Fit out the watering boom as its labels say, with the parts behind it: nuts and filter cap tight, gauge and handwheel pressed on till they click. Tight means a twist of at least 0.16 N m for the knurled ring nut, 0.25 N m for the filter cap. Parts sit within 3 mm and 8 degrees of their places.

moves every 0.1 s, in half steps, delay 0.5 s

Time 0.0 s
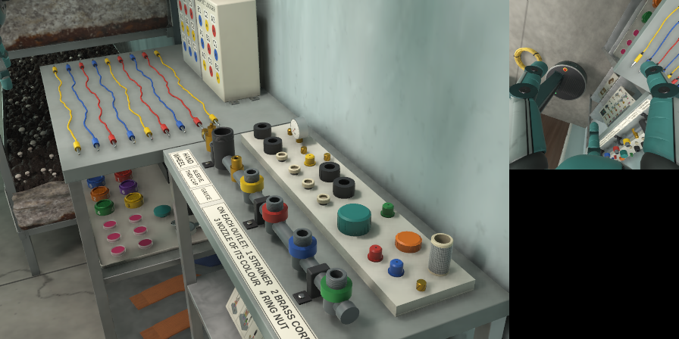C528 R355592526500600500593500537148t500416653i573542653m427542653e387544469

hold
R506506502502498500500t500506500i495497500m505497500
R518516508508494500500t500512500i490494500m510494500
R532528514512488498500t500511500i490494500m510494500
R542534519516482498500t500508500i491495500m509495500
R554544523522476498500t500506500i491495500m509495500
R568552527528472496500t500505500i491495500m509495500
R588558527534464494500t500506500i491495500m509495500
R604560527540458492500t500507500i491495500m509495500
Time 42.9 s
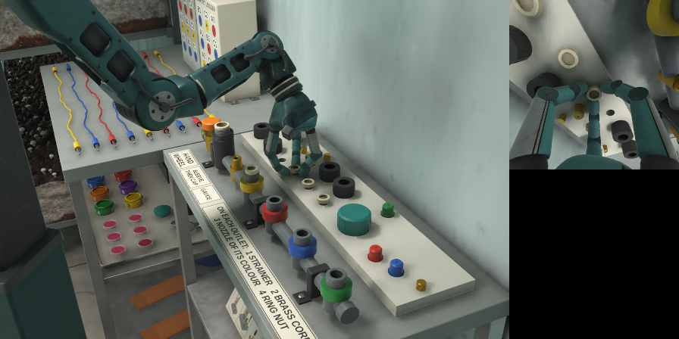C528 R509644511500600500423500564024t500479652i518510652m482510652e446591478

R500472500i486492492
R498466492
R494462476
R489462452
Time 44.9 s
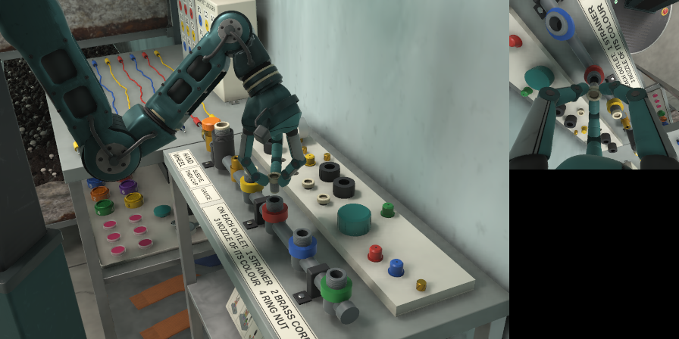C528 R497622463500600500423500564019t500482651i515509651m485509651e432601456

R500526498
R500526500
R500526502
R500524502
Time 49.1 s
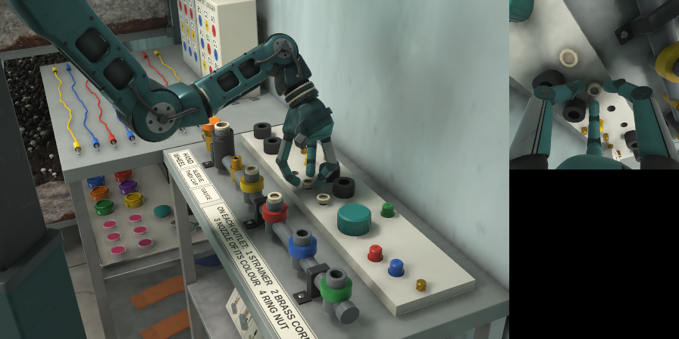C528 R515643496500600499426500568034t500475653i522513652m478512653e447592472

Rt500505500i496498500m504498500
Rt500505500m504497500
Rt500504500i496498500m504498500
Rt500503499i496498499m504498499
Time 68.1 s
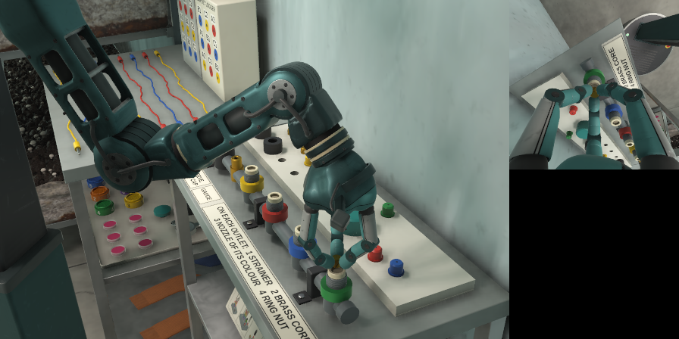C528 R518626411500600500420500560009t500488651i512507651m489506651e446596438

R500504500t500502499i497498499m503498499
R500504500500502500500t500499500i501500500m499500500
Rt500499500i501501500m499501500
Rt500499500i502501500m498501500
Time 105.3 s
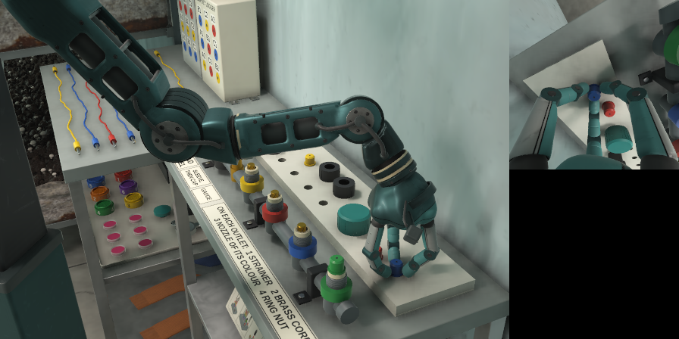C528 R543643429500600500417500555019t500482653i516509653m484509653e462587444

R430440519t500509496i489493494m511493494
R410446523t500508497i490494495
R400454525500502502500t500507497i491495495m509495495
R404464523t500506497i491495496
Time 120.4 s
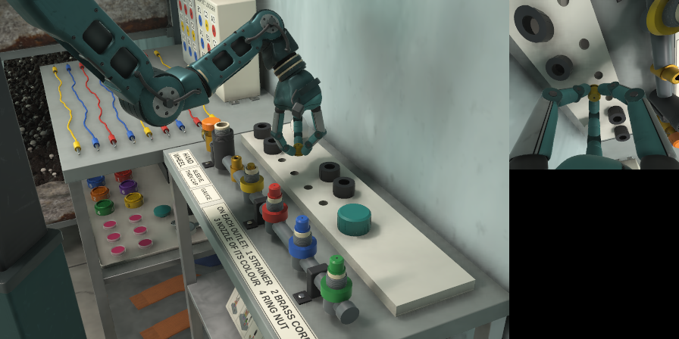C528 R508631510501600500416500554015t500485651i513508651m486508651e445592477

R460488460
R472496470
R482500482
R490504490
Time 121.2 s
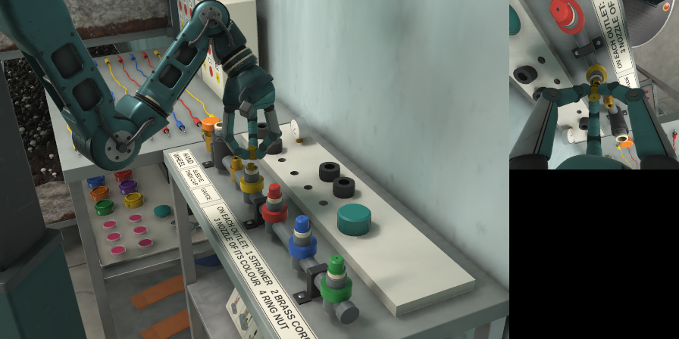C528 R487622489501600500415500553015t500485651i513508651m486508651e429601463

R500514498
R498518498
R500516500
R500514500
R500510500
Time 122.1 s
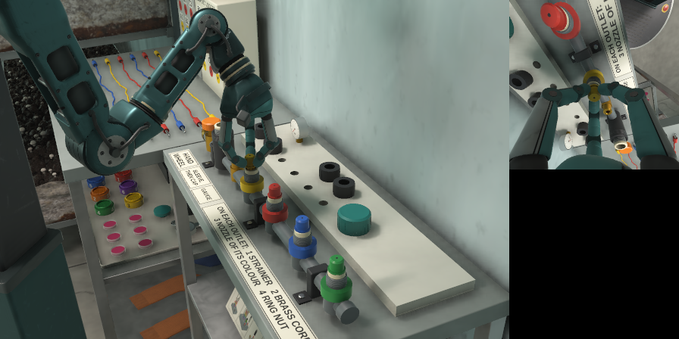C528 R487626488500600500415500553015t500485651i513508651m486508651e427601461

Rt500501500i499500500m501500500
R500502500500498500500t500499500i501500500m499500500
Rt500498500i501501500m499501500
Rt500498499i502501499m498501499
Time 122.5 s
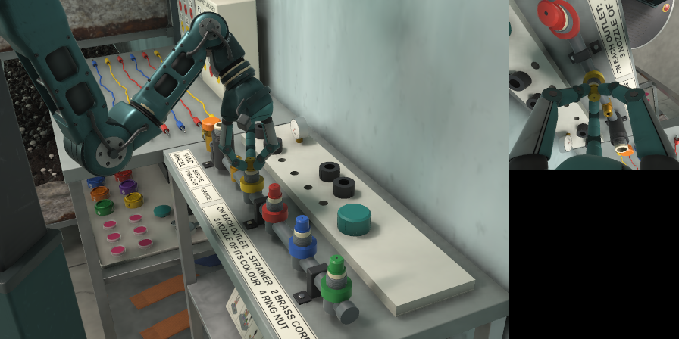C528 R487627488500600500415500553015t500485651i513508651m486508651e427601461

R500498500t500497500i502501500m498501500
R500490500t500491500i508504500m492504500
R502478502500502500500t500486501i512507501m488507501
R510468504t500488501i511506501
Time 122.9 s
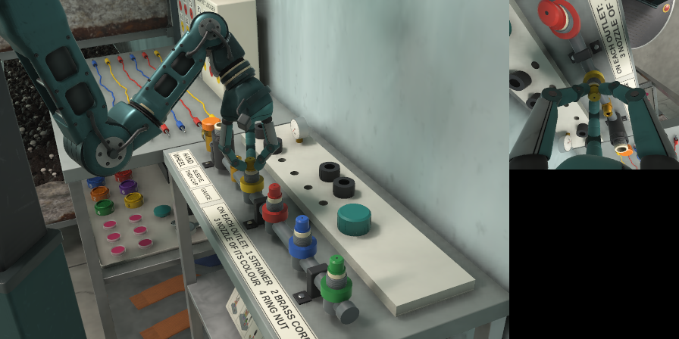C528 R487627488500600500415500552019t500483652i515509652m484509652e427601461

R522464510
R548478521t500497500
R574498531i502501500
R590518537500498500500
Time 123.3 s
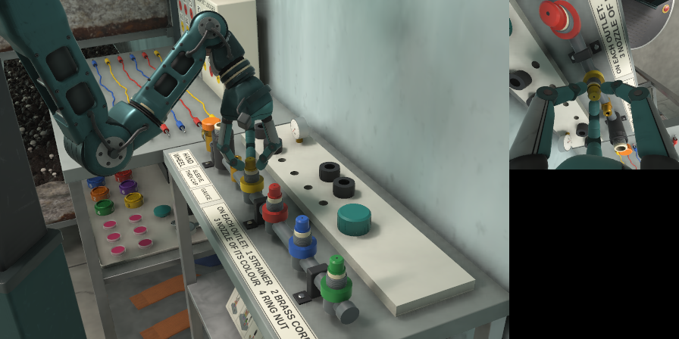C528 R487625488500600500415500553035t500473652i522513652m477513652e428601461

R596532541
R596540541
R590542537
R576540531
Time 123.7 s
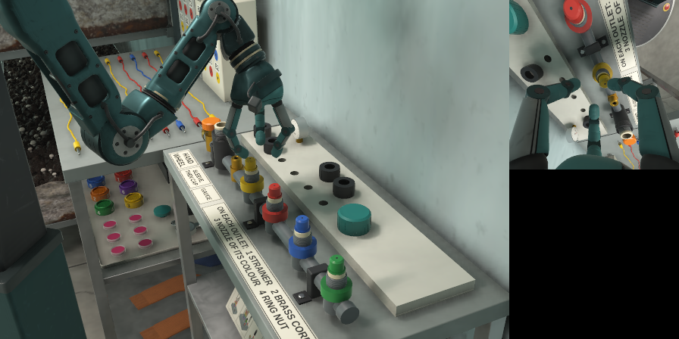C528 R496621492500600500415500553050t500466653i529517652m471517652e437598467

R560536527500498498500
R544530519
R530524512
R514516506
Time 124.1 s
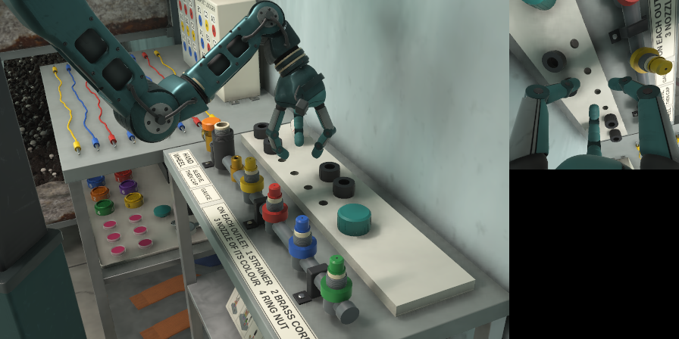C528 R515628500499600499415500552051t500466653i529517652m471517652e449591474

R506510504
hold
hold
hold
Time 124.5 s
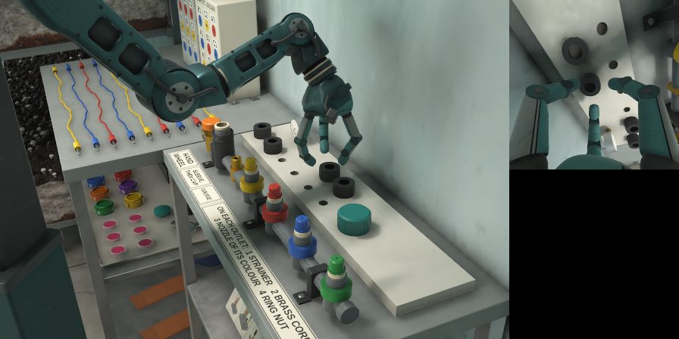C528 R525635504500600499414500551051t500466653i529517652m471517652e456585477

R500510500
R498522498
R498528498
R498526500
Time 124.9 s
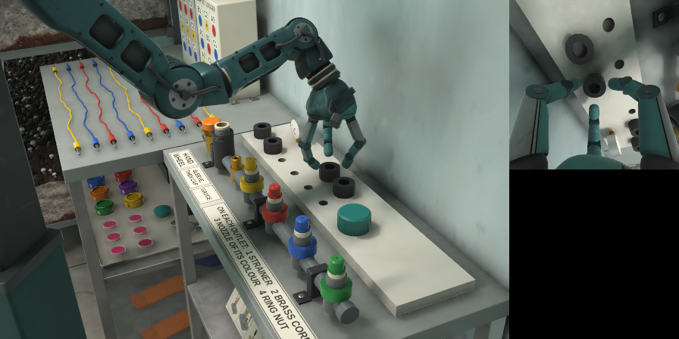C528 R526636505500600499414500551051t500466653i529517652m471517652e456585478

R500518500
R500512500
R500506500
R500502500
hold
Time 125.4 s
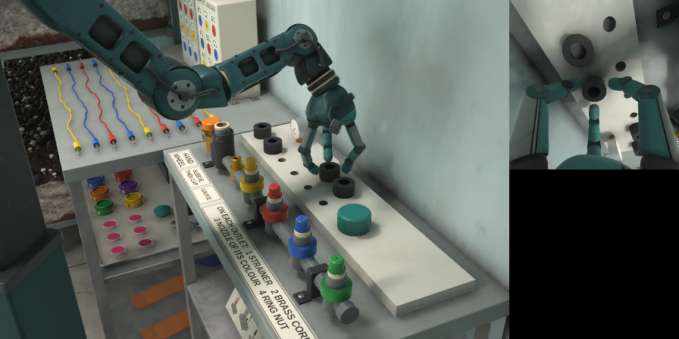C528 R526640505500600499414500551051t500466653i529517652m471517652e456585477

hold
Rt500505500i496498500m504498500
hold
Rt500505500i496498500m504498500
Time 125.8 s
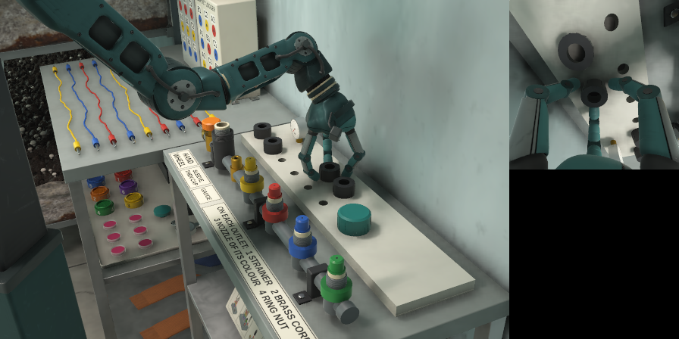C528 R526643505500600500414500551051t500466653i529517652m471517652e456585477

Rt500505500i496498500m504498500
Ri496498500
Rt500507497i491495496m509495496
Rt500515493i481489490m520489490
Rt500519491i477487487m524486487
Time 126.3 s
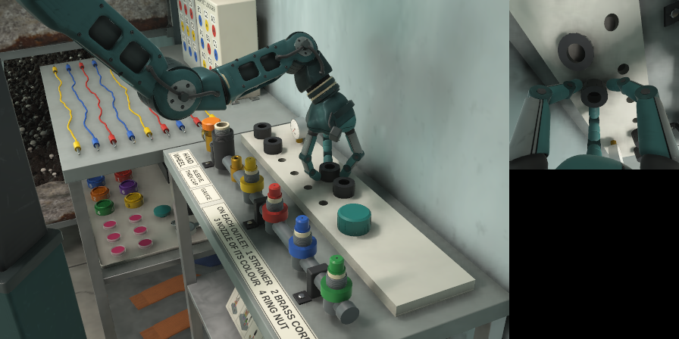C528 R526642505500600499414500551042t500471652i526515652m475515652e456585477

R500494500
R500486498t500519491i477487487m524486486
R496474488
R492462472502498500500i476486487
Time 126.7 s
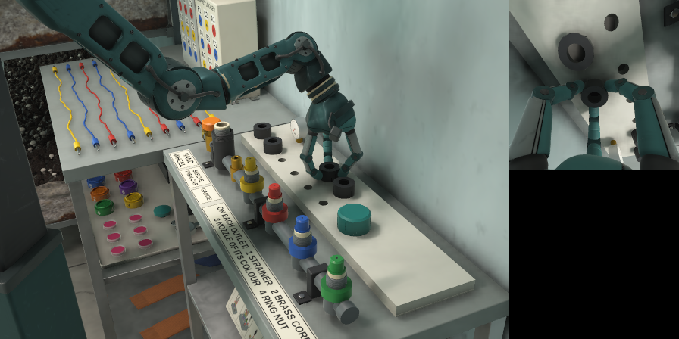C528 R526642505500600500414500551035t500475652i523513651m477513652e456585477

R485454450502496500500m525485486
R479452428500494500500
R475456410498492500500t500522489i473484484m528484483
R473462400500490502500t500523489i472484484
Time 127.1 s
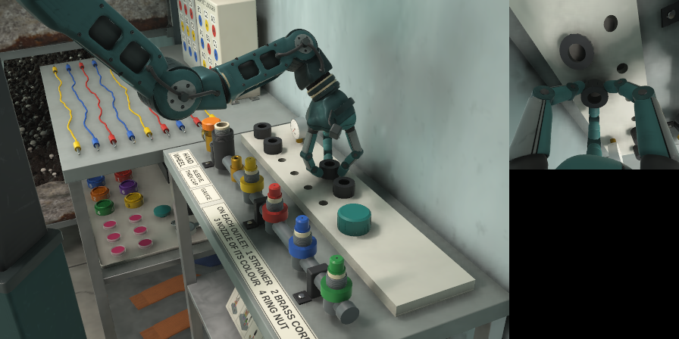C528 R526640504500600499414501551034t500475651i522513651m478513651e455586477

R471466396500488502500
R469470396500488500500
R469474396498488500500
R469474396498490500500
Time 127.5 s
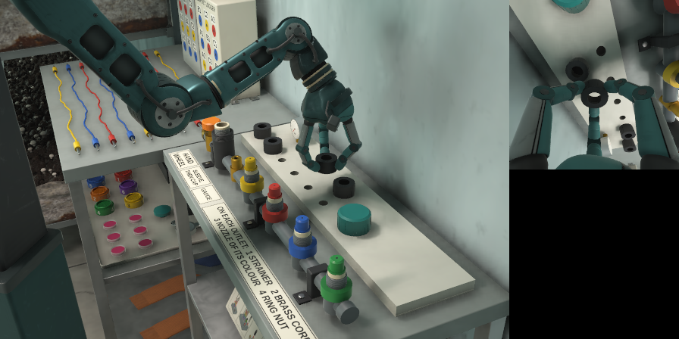C528 R522630490501600500412501548034t500476651i522513651m478513651e450592469

R471476396500490502500
R471480398500490502500
R475484408t500522489i473485484
R479488424498496500500
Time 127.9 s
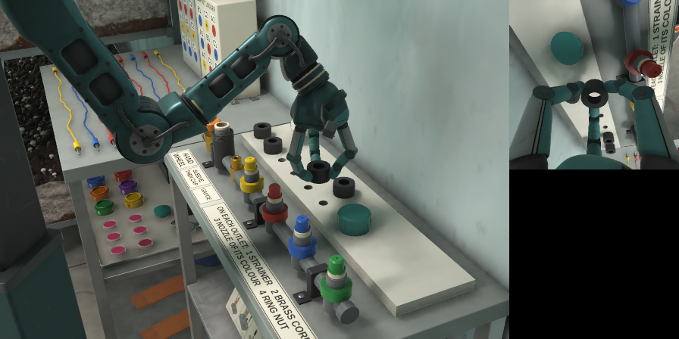C528 R516624469501600500408500540034t500476651i522513651m478513651e444597458

R485492442498496500500
R489498458
R492502474
R496504486
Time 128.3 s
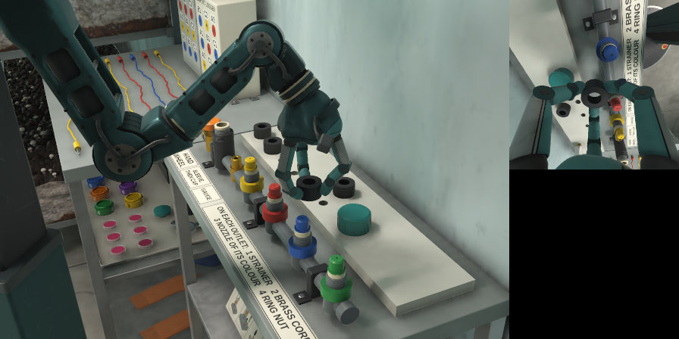C528 R510620448500600501406500534034t500476651i522513651m478513651e439599450

R498504494
hold
hold
hold
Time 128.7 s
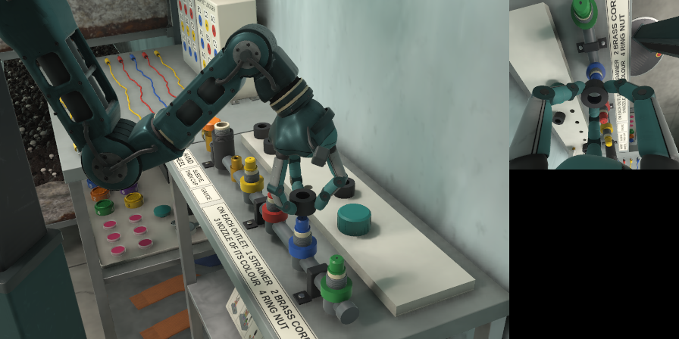C528 R508619438500600500405500533034t500476651i522513651m478513651e437600447

R500506500500512500500
R500512500500522500500
R500518502500518500500
R500522502
R500526500
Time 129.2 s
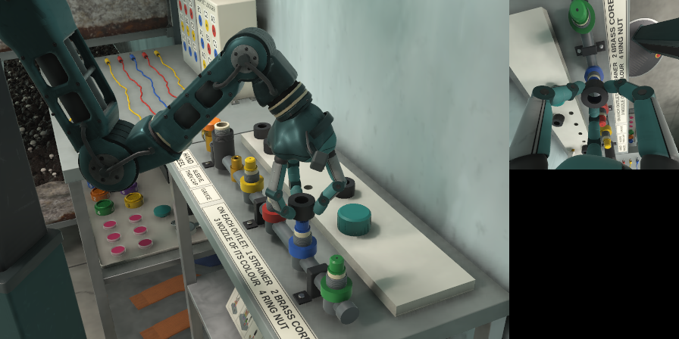C528 R507619437500600500406500533034t500476651i522513651m478513651e437600446

R500526500
R500524500
R500524500
R500520500
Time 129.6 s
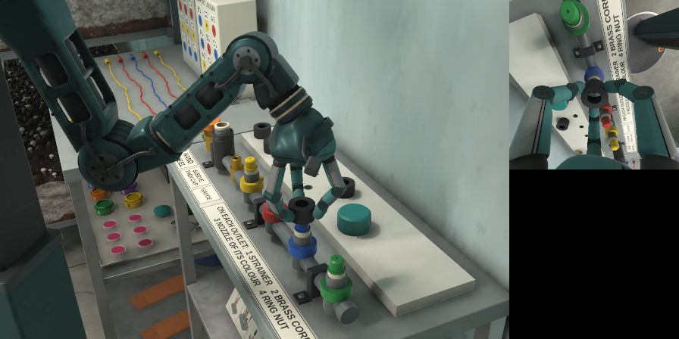C528 R507622437500600500410500543034t500476651i522513651m478513651e436600447

R500512500500498500500
R500500500500492500500
R500494500500486500500
R500494500500484500500
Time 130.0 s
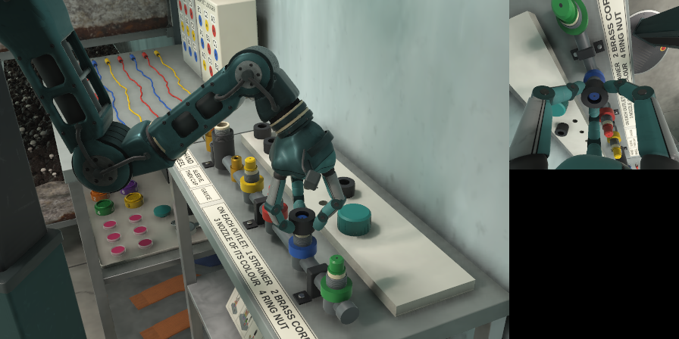C528 R507627437500600500410500543034t500476651i522513651m478513651e433601447

R500494500500488500500i472484483m529483482
R498500500500498498500
R498506500500504500500
R494508502
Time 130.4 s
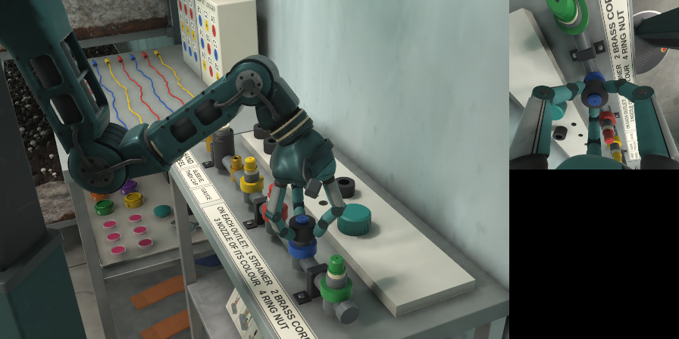C528 R508629437500600500408500539034t500476651i522513651m478513651e432601447

R494504504
R496504506
R502504508
R504504504
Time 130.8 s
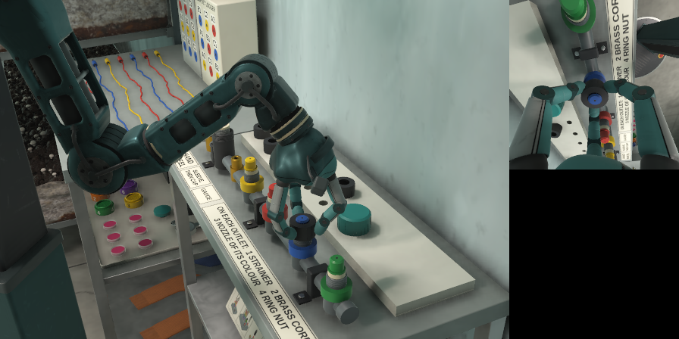C528 R507629437501600500406501535034t500476651i522513651m478513651e432601447

R506504500
R506504496
R502504492
R496504492
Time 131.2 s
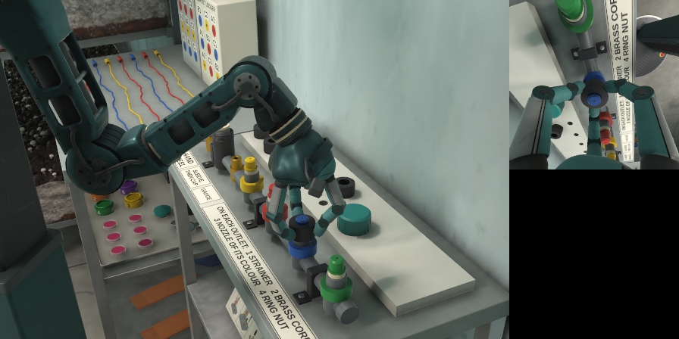C528 R507629437500600500407501536033t500476651i522513651m478513651e432601447

R492504496500502500500
R492504500
R492504504t500523489i472484483m529482482
R496504504500506502500
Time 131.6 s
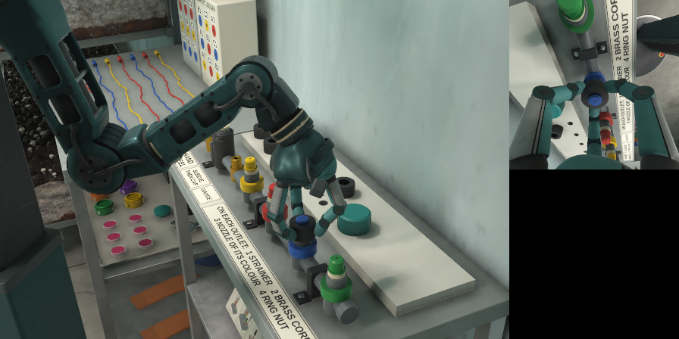C528 R508629437500600500406500535033t500476651i522513651m478513651e432601447

R500504500500516502500
R500504500500542502500m529483482
R500504500500570500500
R500504500500584500500
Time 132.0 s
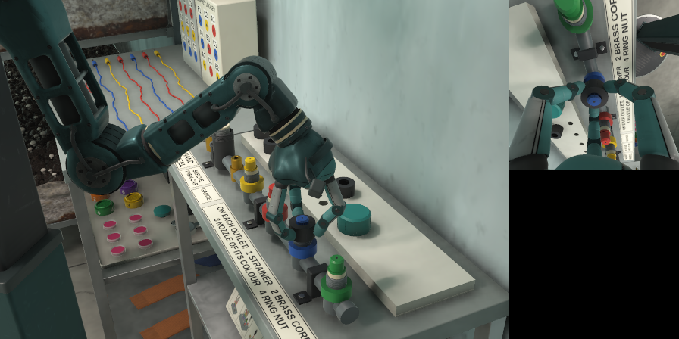C528 R507629437501600500407501536033t500476651i522513651m478513651e431601447

R500504500500588500500
R500504500500588502500
R500504500500584502500
R500504502500554502500t500522490i472484484m528483483
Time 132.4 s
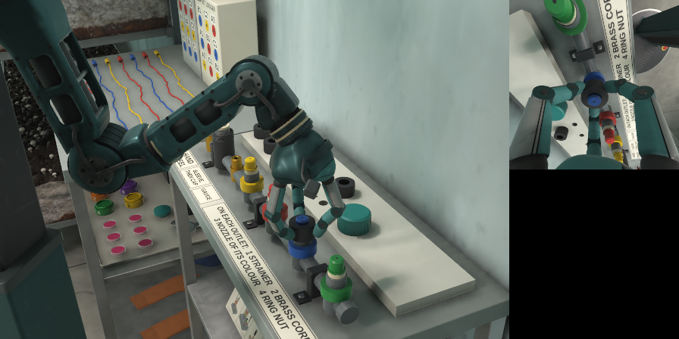C528 R507629437500600500416500554033t500476651i522513651m478513651e434601448

hold
R500504500500504500500
hold
Rt500517492i479488489m522487488
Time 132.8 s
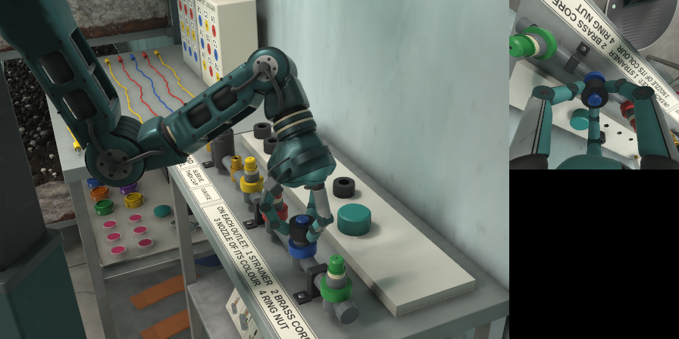C528 R508629437500600500462500592033t500476651i522513651m478513651e441598450

R498504500t500506498i492496497m508495497
R496502498t500499500i500500501m499500500
R494502496t500499500i501500500
R490502494t500498500i501501500m499500500
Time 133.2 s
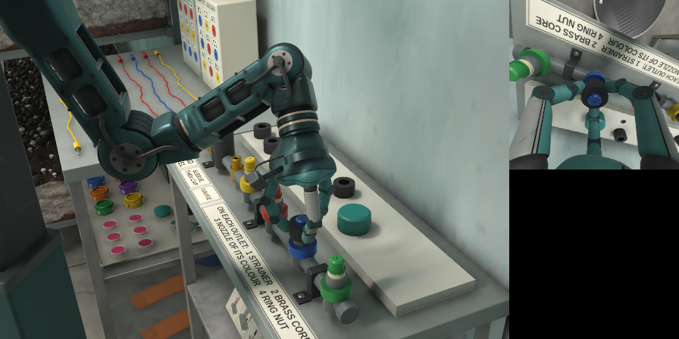C528 R507629437501600500477500597033t500476651i522513651m478513651e443598450

R488500492t500498500i502501500m499500500
R488498486t500494500i505503500m497502500
R496500464t500493500i505503500m497502499
R501502440i505503500m499501499
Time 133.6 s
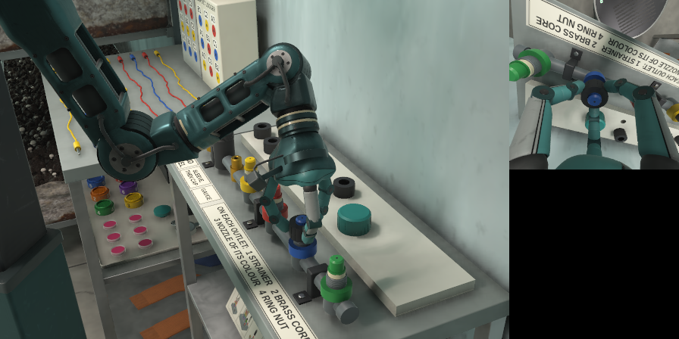C528 R507629437501600500477500597037t500474652i523513652m476514652e442598450

R477502430t500497501i503502501
R443502439m505497499
R420502493m507496499
R425500549
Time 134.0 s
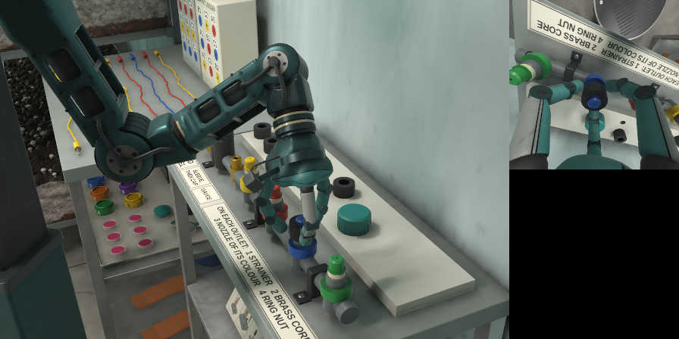C528 R506629436501600500477500597045t500471652i525515652m470517653e441598450

R473502582
R531504578
R570504541m496502502
R578504497m495503502
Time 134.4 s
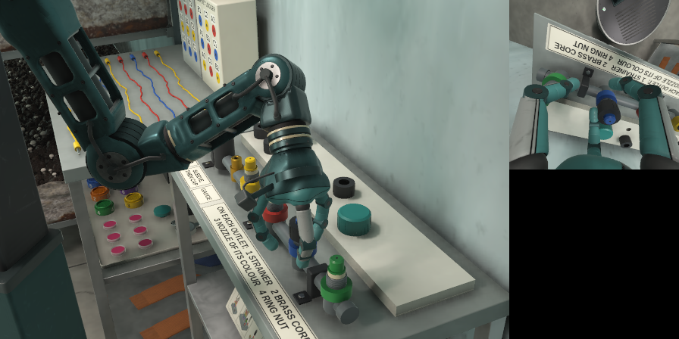C528 R500630423500600500478500598055t500465652i530518652m467519652e434601446

R559500455m495503502
R525502430
R479500426
R441500443m504497499
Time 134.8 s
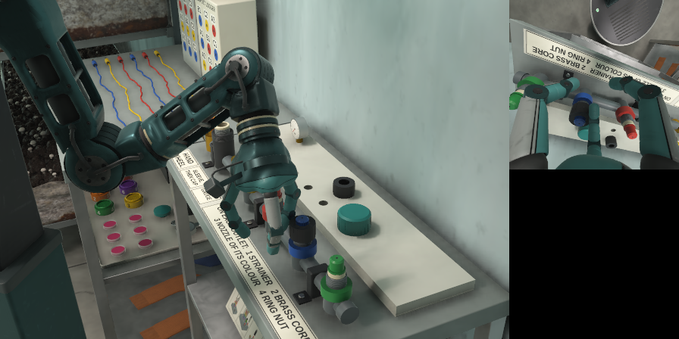C528 R497629437501600500477500597051t500465653i531518653m473516651e436600450

R420500499m505497499
R427500551
R475506582m501500500
R533508578m496502501
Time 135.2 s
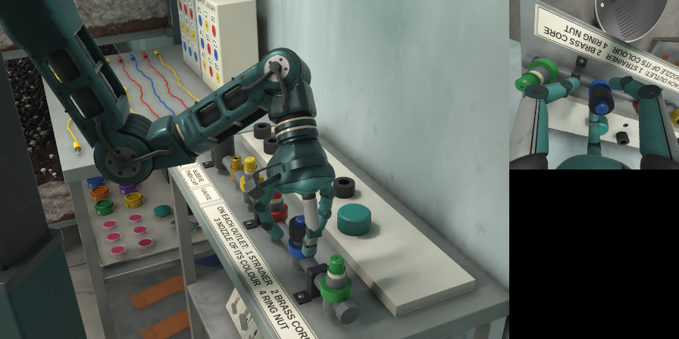C528 R506630428500600500477500597057t500465653i531518653m465520654e441599447

R567506543m495503501
R576504499m493504501
R559500455m494504501
R527502428
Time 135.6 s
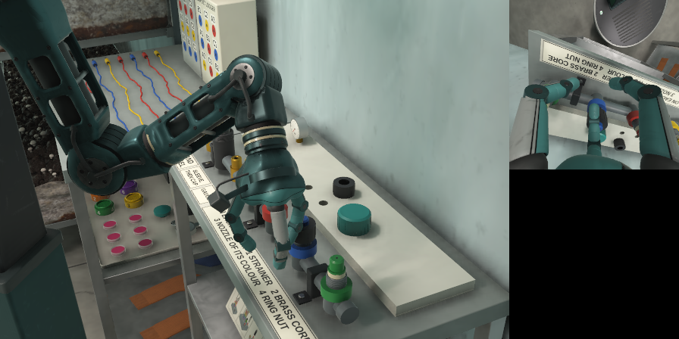C528 R493629429501600501478500598050t500465653i531518653m474515652e430602448

R479500426
R441498443m504498499
R422500499m505497499
R429500553
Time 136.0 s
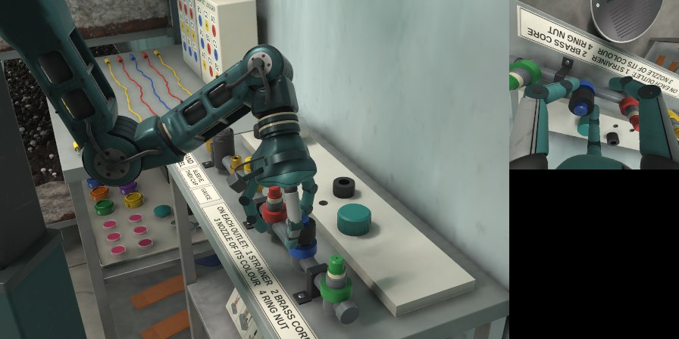C528 R505630436500600500477500597055t500465653i531518653m467519653e441599449

R477504582
R533506576
R570506541m496502502
R576504499m495503502
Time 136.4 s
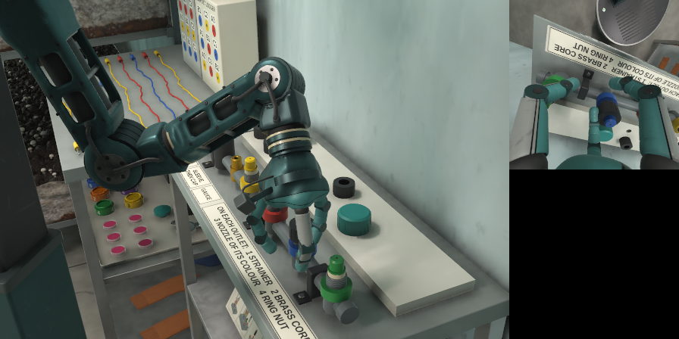C528 R499630423500600500478500598056t500465653i531518653m467519653e434601446

R559500455m495503502
R529502430
R483500426
R447498441m504497499
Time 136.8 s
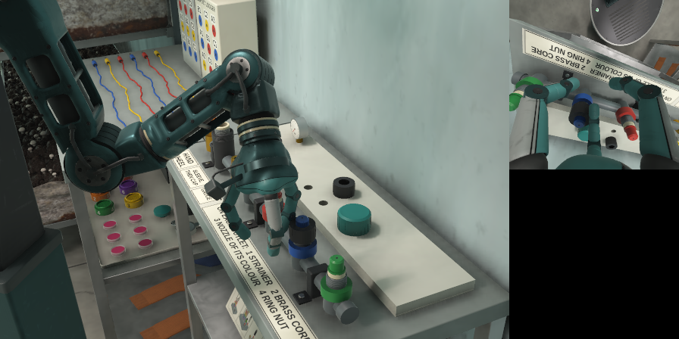C528 R497630436501600500477500597051t500465653i531518653m473516651e435600450

R424500497m504497499
R427500555m504497499
R469506594
R525508594
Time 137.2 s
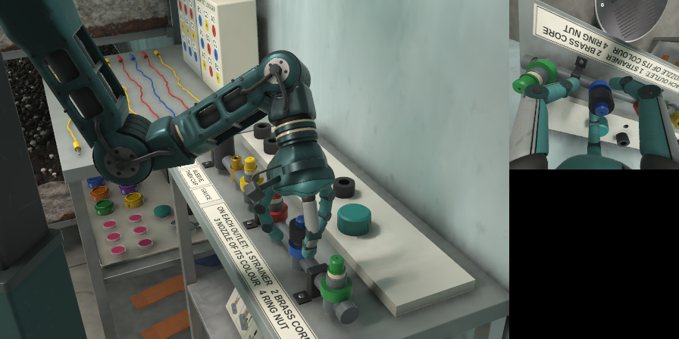C528 R507631428500600500477500597057t500465653i531518653m465520654e440599447

R569506555m495503501
R582500509
R560498487
R528496488
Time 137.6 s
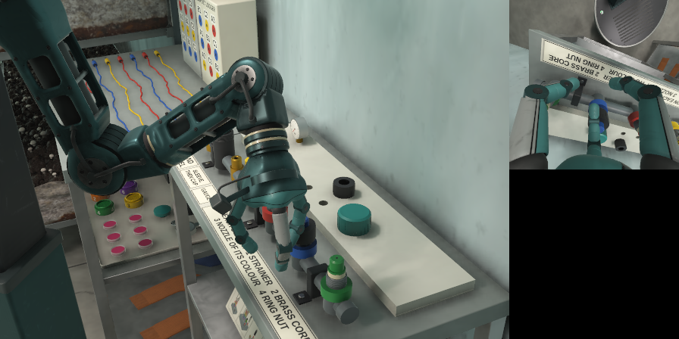C528 R493630429502600501479500598050t500465653i531518653m474515652e430602448

R504498498
hold
hold
hold
